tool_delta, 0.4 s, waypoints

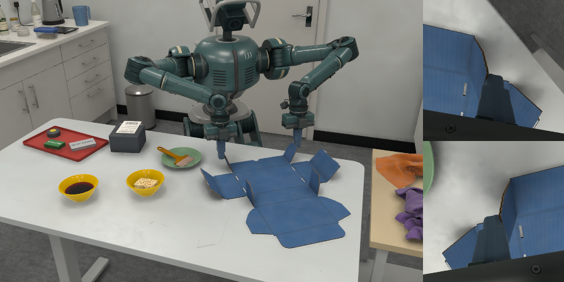R 23 747 1325, 3 99 -10, 97 0 26, 0. L 312 746 1402, 3 99 -10, 97 0 25, 0. Base. Camera 811, -1 46 89, 100 2 0

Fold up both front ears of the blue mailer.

R500537499500500500500 L501461499500500500500
